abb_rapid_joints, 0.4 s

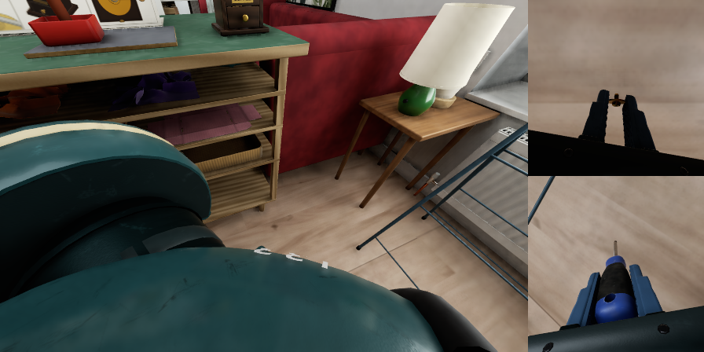R joints 54 38 -126 89 -158 61 -11, 342 -307 206, 30 -36 -88, -92 -36 -16, 32. L joints 23 38 -131 57 -21 -11 11, 85 369 51, -4 -4 -100, 76 -65 0, 18. Torso joints 16. Base. Head 42 48. Camera 88 53 942, 50 45 -74, 67 -74 0
T_ROB_R: MoveAbsJ [53.6,38.1,-125.8,89.1,-158.3,61.5,-10.9], vmax, fine, tool0;
T_ROB_R: g_MoveTo 32.4;
T_ROB_L: MoveAbsJ [23.3,38.3,-131.1,57.2,-20.5,-11.1,10.7], vmax, fine, tool0;
T_ROB_L: g_MoveTo 17.8;
Set_torso [16.2];
Set_base [0.0,0.0,0.0];
Set_head [42.0,48.1];

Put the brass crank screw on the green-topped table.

T_ROB_R: MoveAbsJ [53.6,38.1,-125.8,89.2,-158.4,61.6,-10.8], vmax, fine, tool0;
T_ROB_R: g_MoveTo 0.0;
T_ROB_L: MoveAbsJ [23.3,38.3,-131.1,57.2,-20.5,-11.1,10.6], vmax, fine, tool0;
T_ROB_L: g_MoveTo 0.2;
Set_base [-32.0,28.7,13.7];
Set_head [41.8,48.0];
